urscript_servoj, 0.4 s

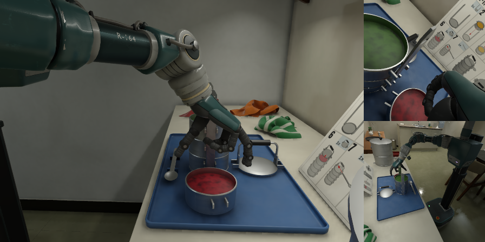R joints 81 63 -92 111 60 -62 52, 535 -217 107, -13 0 -99, 99 6 -13, 85, tips 16 -26 117, 19 31 85, 4 118 123, -13 116 118, -18 33 81. Torso joints 688. Camera 432 -657 325, 9 95 -30, 100 -9 -1
servoj([1.4123, 1.0972, -1.5991, 1.9309, 1.0442, -1.0884, 0.9121])
rq_move(29)
set_thumb([0.016, -0.026, 0.117])
set_index([0.019, 0.031, 0.085])
set_middle([0.004, 0.118, 0.123])
set_ring([-0.013, 0.116, 0.118])
set_little([-0.018, 0.033, 0.081])
set_torso([0.688])

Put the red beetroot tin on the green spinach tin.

servoj([1.3927, 1.0938, -1.6040, 1.9263, 1.0207, -1.0719, 0.9239])
set_index([0.019, 0.031, 0.086])
set_middle([0.004, 0.119, 0.123])
set_little([-0.017, 0.033, 0.081])
